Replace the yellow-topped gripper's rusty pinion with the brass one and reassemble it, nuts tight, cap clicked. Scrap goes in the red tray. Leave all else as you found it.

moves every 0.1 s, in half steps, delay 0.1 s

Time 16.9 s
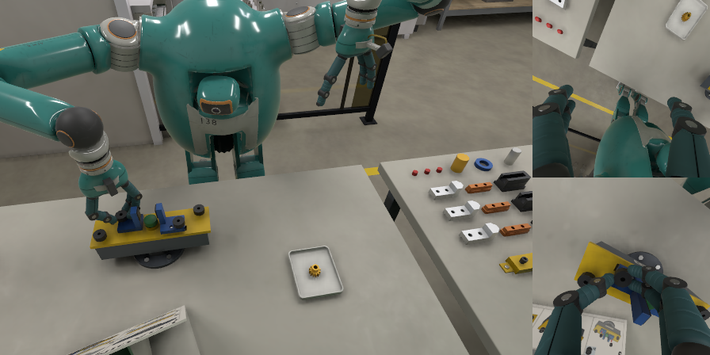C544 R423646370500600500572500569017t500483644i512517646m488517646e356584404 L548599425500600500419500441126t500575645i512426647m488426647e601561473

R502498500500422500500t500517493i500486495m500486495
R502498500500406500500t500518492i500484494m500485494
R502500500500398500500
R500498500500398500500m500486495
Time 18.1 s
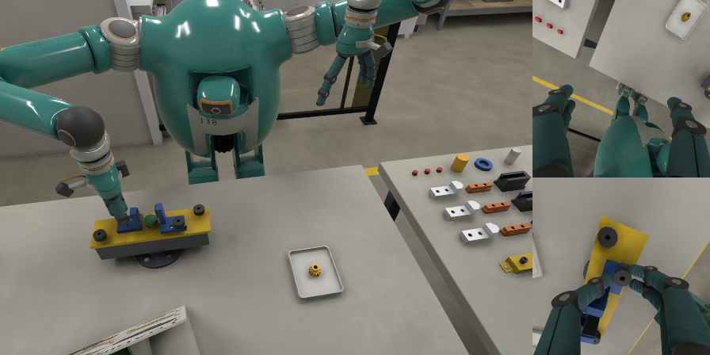C544 R423646370500600500446500584022t500480645i512519646m488519646e357584404 L548599425500600500419500441126t500575645i512426647m488426647e601560474

R500500500500574500500
R500500500500592500500i500503500
R500500500500600500500
R498500500500602500500
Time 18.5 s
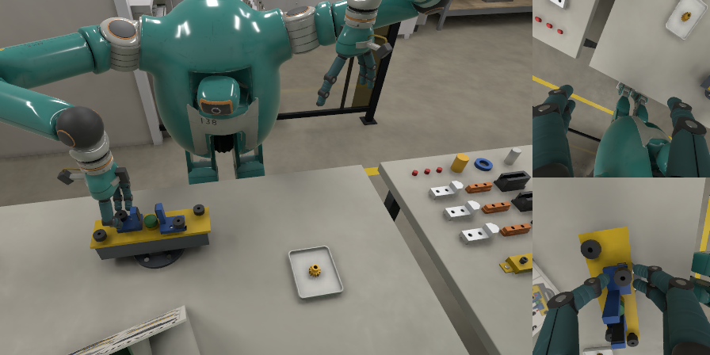C544 R423646370500600500501500600032t500475645i512524646m488524646e357585404 L548599425500600500419500441126t500575645i512426647m488426647e601561474

R498500500500600500500
R498500500500592500500t500503500i500496500m500496500
R500500500500570500500i500495500e502492500
R500500502500544500500t500504500m500496500
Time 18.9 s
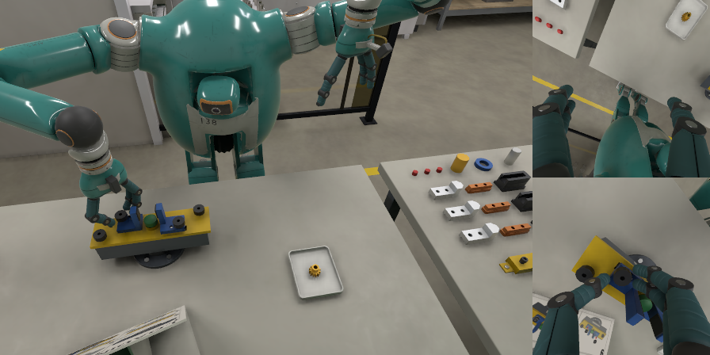C544 R423646370500600500565500576029t500477645i512523646m488522646e356585404 L548599425500600500419500441126t500575645i512426647m488426647e601561474

R500500500500520500500t500503500i500495500m500496500
R500500500502500500500t500503500i500496500m500496500
R500500500500472500500t500503500
R500500500500446500500t500507498i500495498m500495498
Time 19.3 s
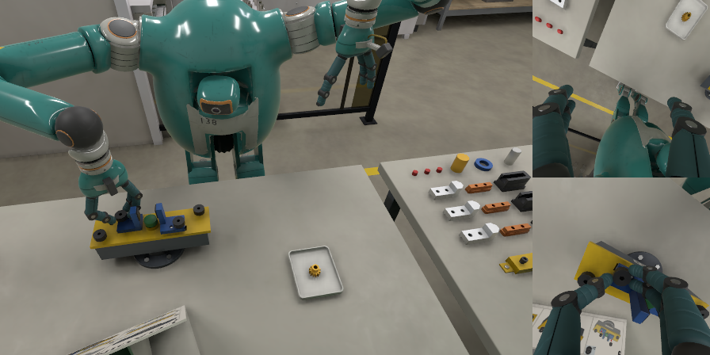C544 R423645370500600500572500569021t500480645i512518647m488518646e357584404 L548599425500600500419500441126t500575645i512426647m488426647e601561474

R500500500500422500500t500515494i500488495m500489496
R502500500500406500500t500515494i500487495m500489496
R502500500500398500500t500516493i500487495m500488496
R502498500500398500500
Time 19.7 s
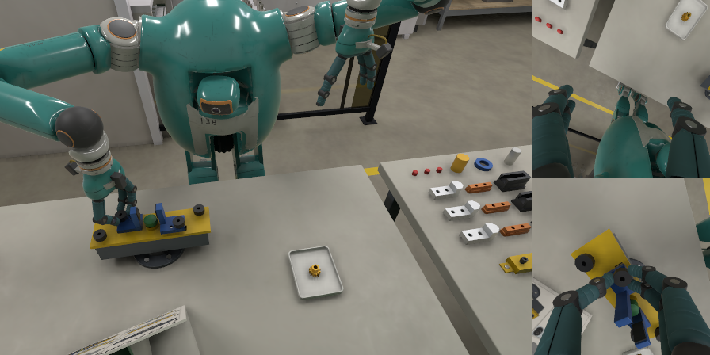C544 R423646370500600500520500598016t500482644i512516646m488515645e357585404 L548599425500600500419500441126t500575645i512426647m488426647e601561474

R502498500500402500500t500517493i500486495m500488496e500496500
R502500500500408500500t500513495i500489497m500491497
R500498500500434500500t500504499i500496499m500497499
R500500500500462500500t500499500i500501500m500501500
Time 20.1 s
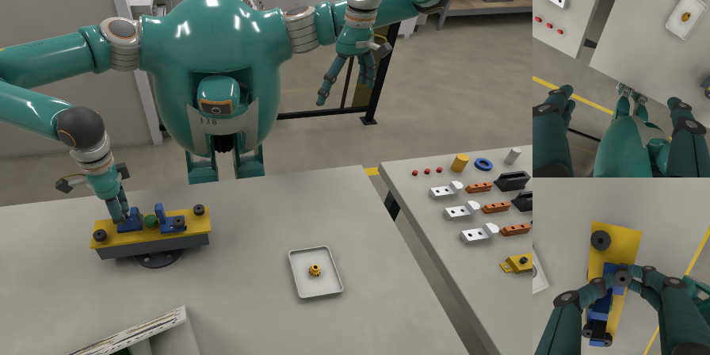C544 R423646370500600500453500588016t500483644i512517646m488516646e357585404 L548599425500600500419500441126t500575645i512426647m488426647e601560474

R500500500500484500500t500498500i500502500m500502500
R500500500500500500500t500497500i500503500m500503500
R500500500500524500500t500496500i500504500m500504500
R500500500500548500500
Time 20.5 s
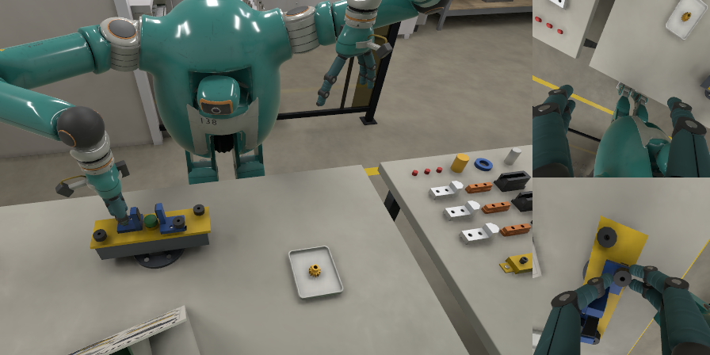C544 R423646370500600500446500584022t500479645i512519646m488518646e357585404 L548599425500600500419500441126t500575645i512426647m488426647e601560474

R500500500500574500500i500503500m500504500
R498500500500592500500t500498500i500502500m500503500
R498500500500602500500i500502500m500503500
R498500500500602500500t500498500e500492502
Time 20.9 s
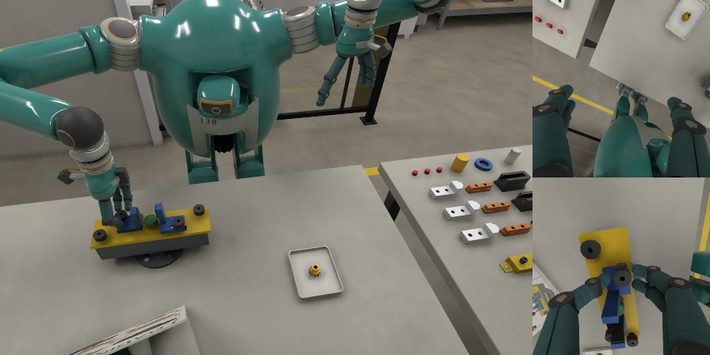C544 R423645370500600500501500600029t500476645i512523646m488523646e357585404 L548599425500600500419500441126t500575645i512426647m488426647e601560474

R498500500500598500500t500499501
R500500500500592502500t500503501i500496500m500497501
R500502500500570502500i500495500
R500500500500544500500t500505500m500496500
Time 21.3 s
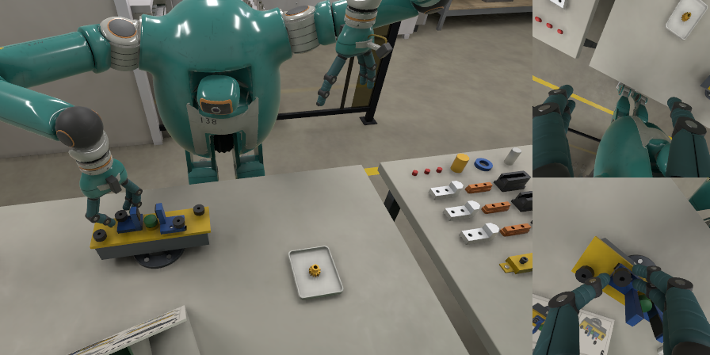C544 R423646370500600500565500576029t500477646i512522647m488523647e357584404 L548599425500600500419500441126t500575645i512426647m488426647e601560474

R500498500500520500500t500505500i500495500m500494500
R500500500500500500500t500504499i500497499m500496499
R500500500500472500500t500513495i500490497m500490497
R500500500500446500500t500522489i500483493m500484493
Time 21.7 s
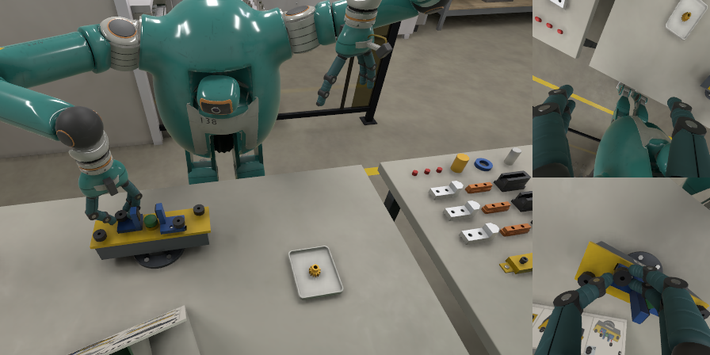C544 R423646370500600500572500569020t500481646i512518646m488517646e357584404 L548599425500600500419500441126t500575645i512426647m488426647e601560474

R502500500500422500500t500518492i500486495m500488495
R502498500500404498500t500514495i500488496m500490497
R502498500500398498500t500513495e500496500 L500500502
R500498500500398500500m500491497
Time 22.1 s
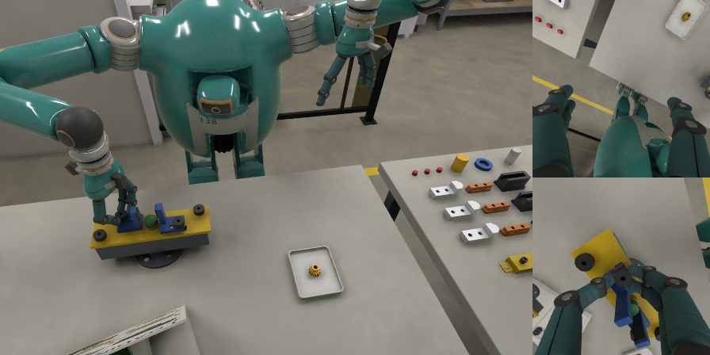C544 R423646370500600500520500598016t500483645i512517646m488516646e357585404 L548599425500600500419500441126t500575645i512426647m488426647e601560474

R500498500500402500500t500513495i500489496
R500498500500410500500t500509497i500492498m500494498
R502500500500434500500t500503499i500497499m500498499
R502500500500462500500t500499500i500501500m500501500
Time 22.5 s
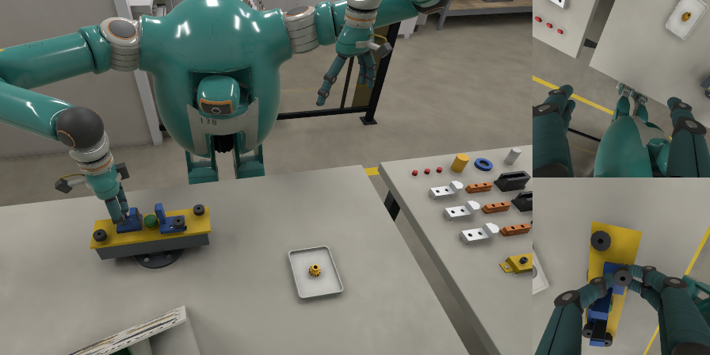C544 R423646370500600500453500588017t500483645i512517646m488516646e357585404 L548599425500600500419500441126t500575645i512426647m488426647e601560474

R500500500500484500500t500498500i500502500m500502500
R500500500500500500500t500497500i500503500m500503500
R500500500500524500500t500496500i500504500m500504500
R500500500500548500500t500495500i500505500m500506500
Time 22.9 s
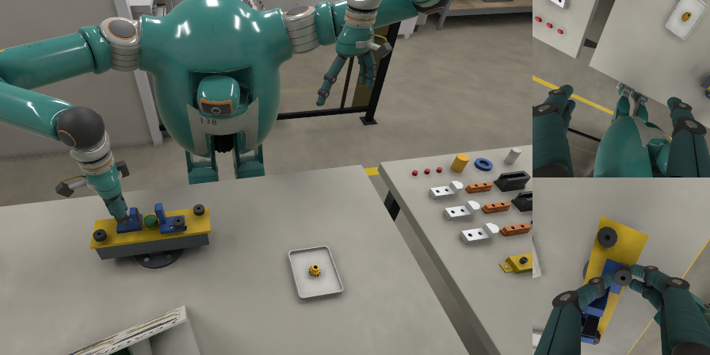C544 R423645370500600500446500584023t500480645i512520646m488519646e357585404 L548599425500600500419500441126t500575645i512426647m488426647e601560474

R498500500500574500500t500496500
R498500500500592500500t500497500i500502500
R498500500500602500500e498490502
R498500500500602500500
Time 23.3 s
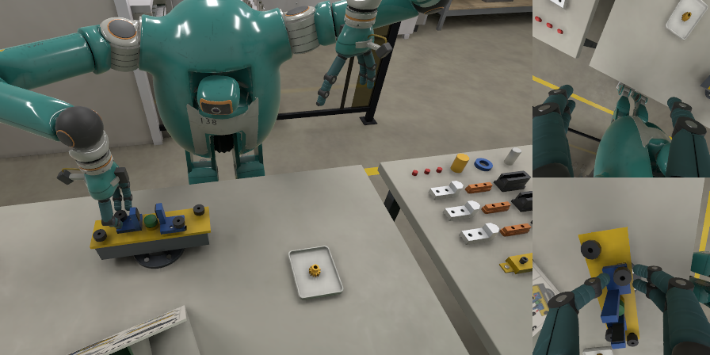C544 R423645370500600500501500600032t500475645i512524647m488524646e357585404 L548599425500600500419500441126t500575645i512426647m488426647e601560474

R500500500500598500500
R500500502500592502500t500503500i500496500m500497500
R500500502500570502500t500504500i500495500m500496500
R500500500500544500500t500504500i500495500
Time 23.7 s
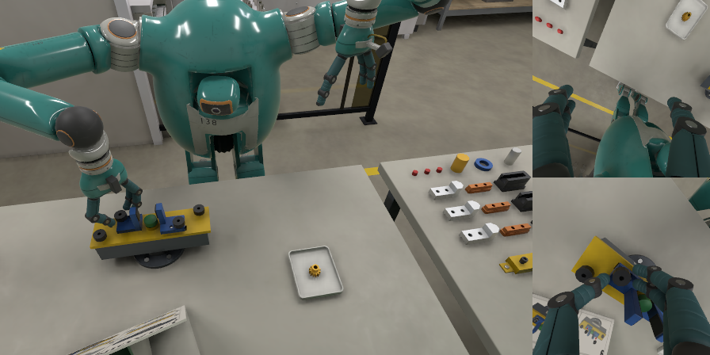C544 R423646370500600500565500576030t500476645i512523647m488523646e357584404 L548599425500600500419500441126t500575645i512426647m488426647e601561474

R500500500500520500500t500504500i500495500m500496500
R498500500500506500500t500504500i500496500m500496500
Rt500501500i500499500m500499500
R500500500t500507498i500495498m500496499
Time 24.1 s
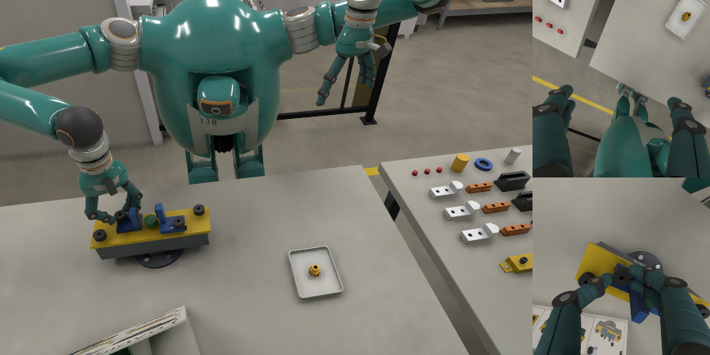C544 R423645370500600500575500566021t500480645i512518647m488518646e357584404 L548599425500600500419500441126t500575645i512426647m488426647e601561474

R500500500500496500500t500516493i500488495m500490496
R500500500500472500500t500511496i500491497m500493498
R502500500500446500500t500510496i500491497
R502498500500422500500t500512495i500489496m500493497
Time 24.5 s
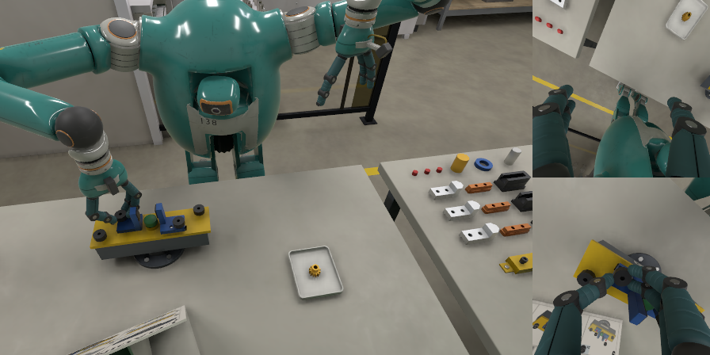C544 R423646370500600500565500576017t500483644i512517646m488516645e357584404 L548599425500600500419500441126t500575645i512426647m488426647e601561474

R502498500500406500500t500514494i500487495m500491497
R502498500500398500500e500496500
R502498500500398498500t500515494i500486495m500490497
R502498500500400498500t500516493i500485495m500489496
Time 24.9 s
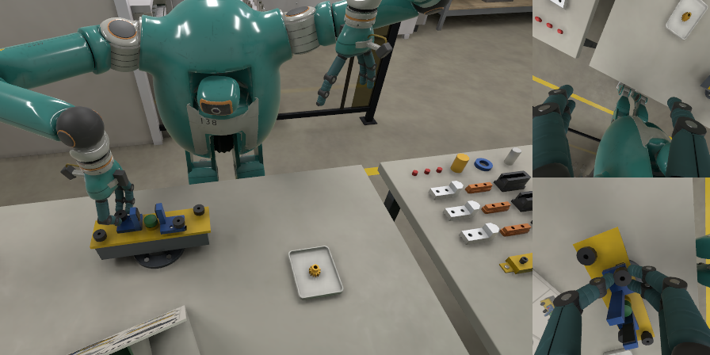C544 R423645370500600500501500600016t500483644i512517646m488515645e357584404 L548599425500600500419500441126t500575645i512426647m488426647e601561474

R500500500500408500500t500511496i500490497m500493498
R500500500500434500500t500504499i500497499m500498499
R500500500500462500500t500499500i500501500m500501500
R500500500500484500500t500498500i500502500m500502500
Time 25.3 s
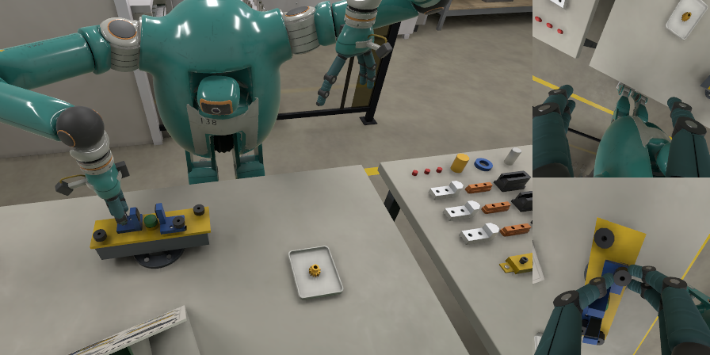C544 R423645370500600500447500585018t500482645i512517646m488516646e357585404 L548599425500600500419500441126t500575645i512426647m488426647e601561474

R500500500500500500500t500497500i500503500m500503500
R500500498500524500500t500496500i500504500m500504500
R500500498500548500500
R500500500500574500500
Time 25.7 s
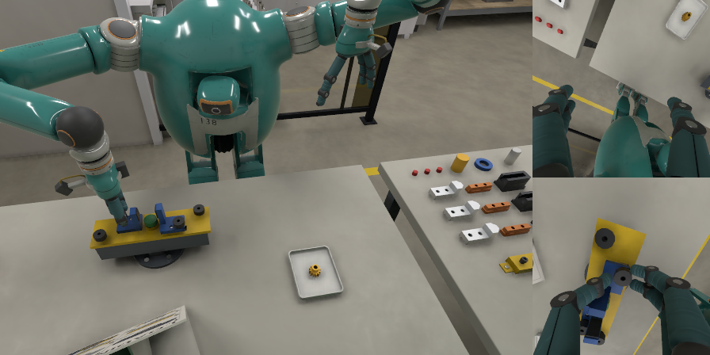C544 R423645370500600500454500589025t500478645i512521646m488520646e357585404 L548599425500600500419500441126t500575645i512426647m488426647e601561474

R498500500500592500500t500499500i500502500m500503500e498492502
R498500500500600500500t500498500m500503501
R500500500500602502500i500502500
R500500502500600502500m500502501
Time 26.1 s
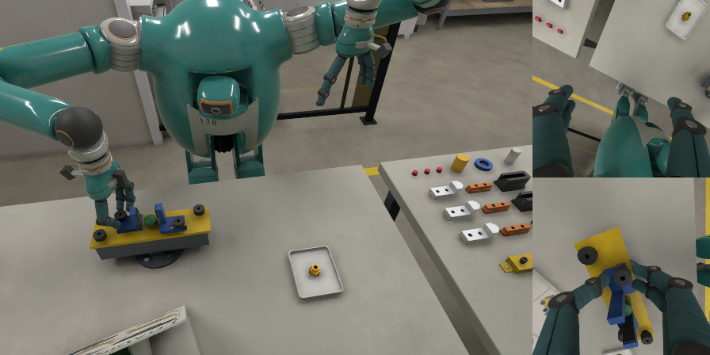C544 R423645370500600500520500598030t500476645i512523646m488523646e357584404 L548599425500600500419500441126t500575645i512426647m488426647e601561474

R498500502500592500500t500503500i500496500m500497500
R498500500500570500500m500495500
R498500500500544500500t500504501i500495500m500495500
R500500500500520500500t500504501i500495500m500495500
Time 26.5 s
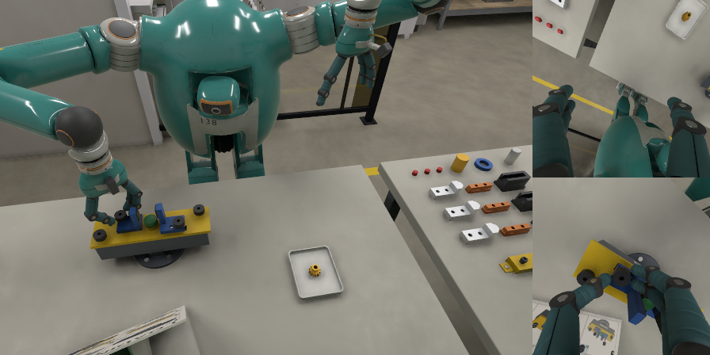C544 R423645370500600500571500570025t500478645i512521647m488520647e357584404 L548599425500600500419500441126t500575645i512426647m488426647e601561474

R500500500500500500500t500504500
R502500500500472500500t500507497i500495498m500494498
R502500500500446500500t500514494i500489496m500490496
R502500500500422500500t500516493i500487495m500489495e502496500
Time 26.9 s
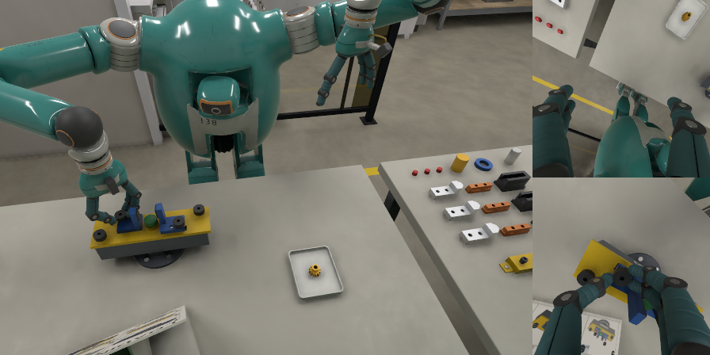C544 R423646370500600500565500576018t500481645i512517646m488516646e357584404 L548599425500600500419500441126t500575645i512426647m488426647e601561474

R502498500500406500500t500512495i500490496m500492497
R500498500500398500500t500513495i500489496m500491497
R500500500500398500500
R502498500500402498500m500490497
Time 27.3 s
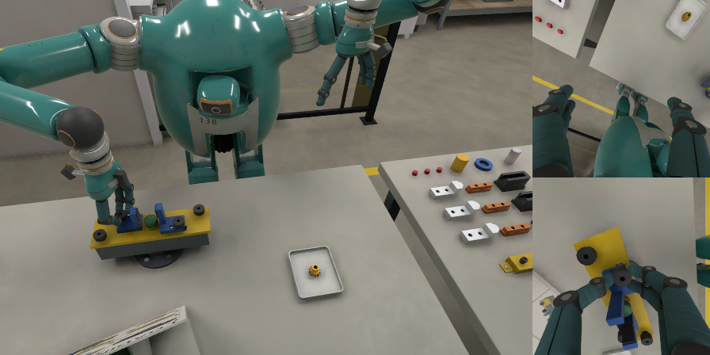C544 R423646370500600500501500600016t500482645i512517646m488515645e357584404 L548599425500600500419500441126t500575645i512426647m488426647e601560474

R502498500500410498500t500510496i500491497m500493498
R500498500500434500500t500503499i500497499m500498499
R500498500500462500500t500499500i500501500m500501500
R500500498500484500500t500498500i500502500m500502500
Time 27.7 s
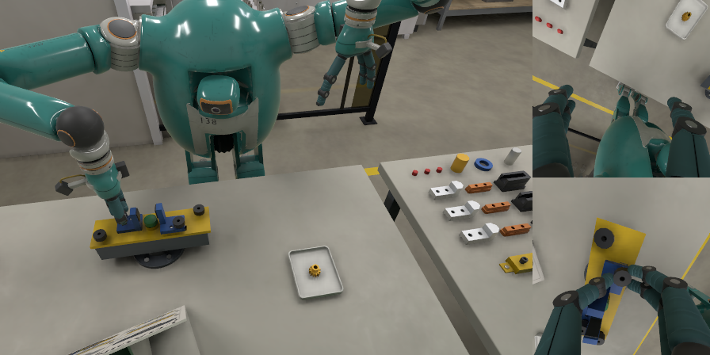C544 R423645370500600500447500585018t500481645i512517646m488516646e357585404 L548599425500600500419500441126t500575645i512426647m488426647e601560474

R500500500500500500500t500497500i500503500m500503500
R500500500500524500500t500496500i500504500m500504500
R500500500500548500500t500496500i500505500m500507500e500490500
R498500500500574500500t500497500
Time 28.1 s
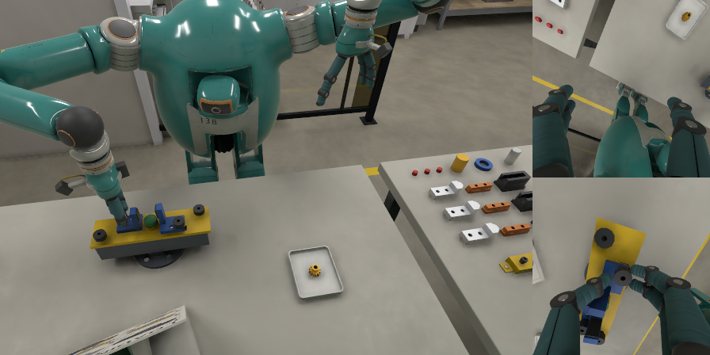C544 R423645370500600500454500589026t500478645i512521646m488519646e357586404 L548599425500600500419500441126t500575645i512426647m488426647e601560474

R498500500500592500500t500498500
R500498500500600500500
R500500500500602502500
R498500500500600502500
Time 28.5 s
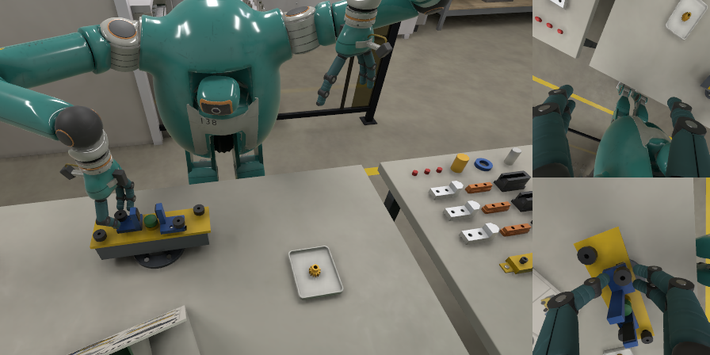C544 R423645370500600500520500598032t500475645i512524646m488524646e357584404 L548599425500600500419500441126t500575645i512426647m488426647e601561474

R498500500500592500500t500503501i500497501m500497501
R500500502500568500500t500504501i500496501
R500500502500542500500t500504500i500495500m500496500
R500500500500520500500t500505500i500494500m500495500
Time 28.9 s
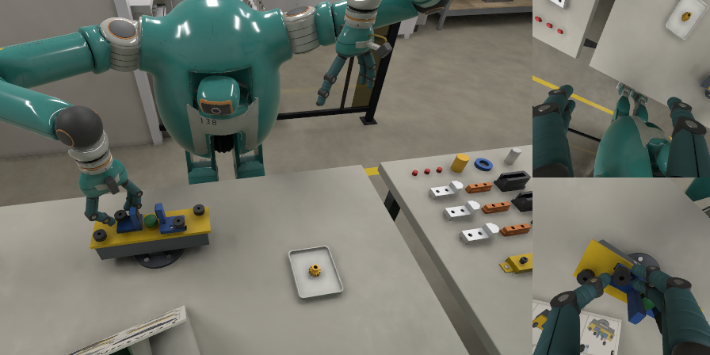C544 R423645370500600500571500570027t500478646i512522647m488522647e357584404 L548599425500600500419500441126t500575645i512426647m488426647e601561474

R500500500500502500500t500504499i500497499m500497499
R500500500500472500500t500512496i500491497m500491497
R500500500500444500500t500520491i500486494m500486495
R502500500500422500500t500520491i500485494m500486495e502496500
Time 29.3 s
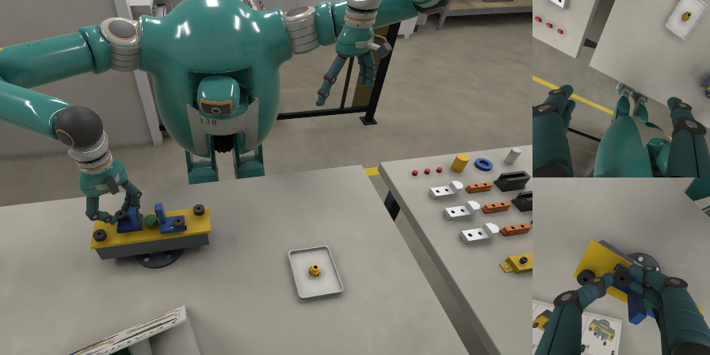C544 R423645370500600500565500576017t500483645i512517646m488517645e356584404 L548599425500600500419500441126t500575645i512426647m488426647e601561474

R502498498500406500500i500484494m500486495
R502498500500400500500t500513495i500488496m500491497
R500500500500398500500t500512495i500489496
R502498500500400498500
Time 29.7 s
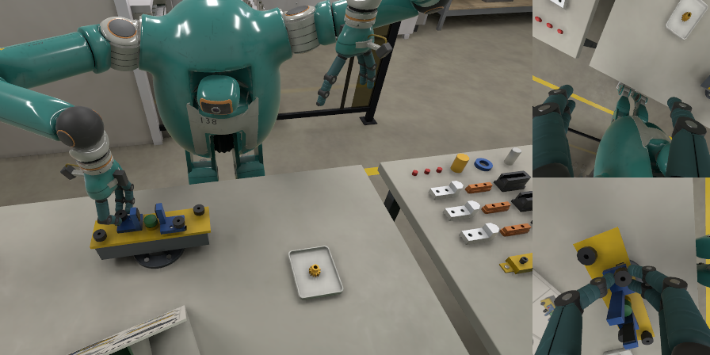C544 R423645370500600500501500600016t500483645i512517646m488516645e357584404 L548599425500600500419500441126t500575645i512426647m488426647e601560474

R502498500500410500500t500509497i500492498m500494498
R500500500500436500500t500503499i500497499m500498499
R500500500500462500500t500499500i500501500m500501500
R500500500500484500500t500498500i500502500m500502500
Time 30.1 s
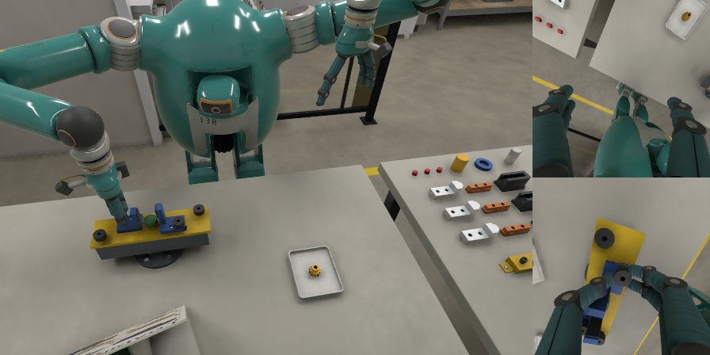C544 R423645370500600500447500585018t500482645i512518646m488517646e357585404 L548599425500600500419500441126t500575645i512426647m488426647e601560474

R500500500500500500500t500497500i500503500m500503500
R500500500500524500500t500496500i500504500m500504500e498492500
R500500500500548500500t500495500i500504500m500505500
R498500500500574500500t500496500m500504501
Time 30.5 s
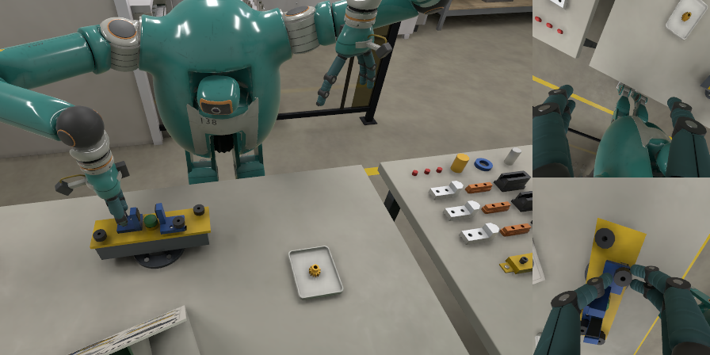C544 R423646370500600500454500589025t500478645i512521646m488520646e357585404 L548599425500600500419500441126t500575645i512426647m488426647e601560474

R498496500500592500500t500497500i500502500m500503501
R498500500500600500500
R500502500500602500500i500501500
R500500500500600502500
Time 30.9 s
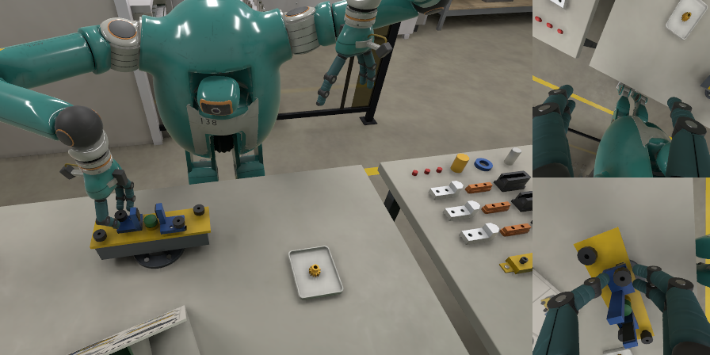C544 R423645370500600500520500598032t500475645i512524646m488524647e357584404 L548599425500600500419500441126t500575645i512426647m488426647e601561474

R500500500500592502500t500503500i500496500m500496500
R500500500500568500500t500504500m500495500e500492502
R500500502500542500500t500504500i500496500m500495500
R498498500500522500500t500504500i500495500m500495500
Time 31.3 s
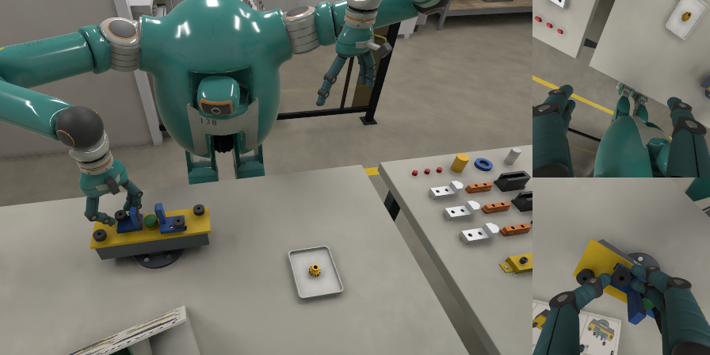C544 R423645370500600500571500570026t500478645i512521646m488520647e357584404 L548599425500600500419500441126t500575645i512426647m488426647e601561474

Rt500504500
Rt500503499i500498499m500497499
Rt500512496i500491497m500491497
R500500500500494500500t500520491i500484494m500484494
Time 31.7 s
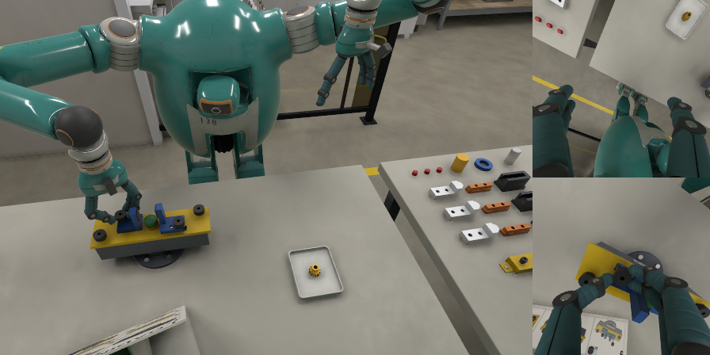C544 R423645370500600500575500566020t500481645i512518646m488517646e357583404 L548599425500600500419500441126t500575645i512426647m488426647e601560474

R500500500500472500500t500523490i500482493m500482493
R502500500500446500500
R502500500500422500500t500520491i500484494m500485494
R502500500500406500500t500518493i500485495m500486495
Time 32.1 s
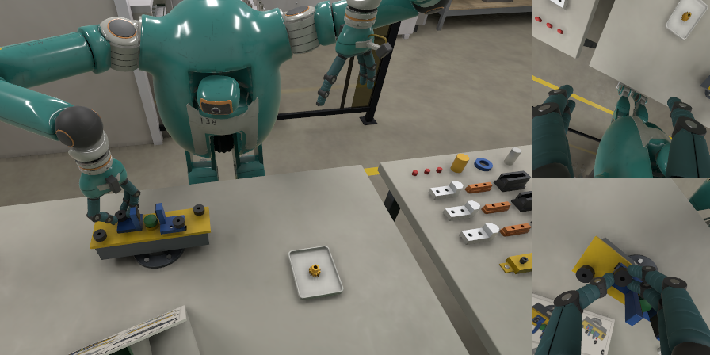C544 R423645370500600500554500584016t500483644i512516646m488515646e357584404 L548599425500600500419500441126t500575645i512426647m488426647e601560474

R502500500500400500500t500516493i500487495m500487495
R502500500500400498500m500488495
R500500500500402498500t500514494i500488496m500489496e500496500
R500500500500410500500t500511496i500491497m500492497
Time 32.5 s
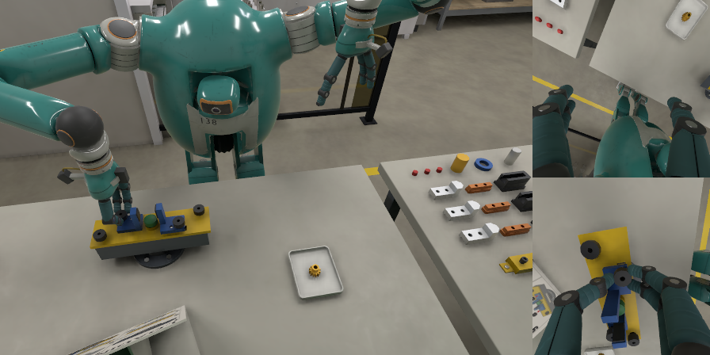C544 R423645370500600500484500599016t500483645i512516646m488515646e357585404 L548599425500600500419500441126t500575645i512426647m488426647e601560474

R500500500500434500500t500504499i500497499m500497499
R500500500500462500500t500499500i500501500m500501500
R500500500500484500500t500498500i500502500m500502500
R500500500500500500500t500497500i500503500m500503500
